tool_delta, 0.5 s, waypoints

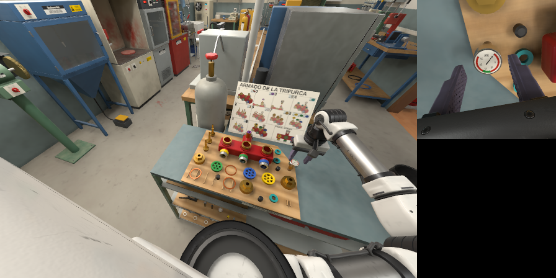R 400 510 365, 0 100 0, -96 0 28, 52. Base. Camera 613, 0 72 69, 100 0 0

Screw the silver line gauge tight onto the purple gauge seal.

R495501538500500500500 B500500500
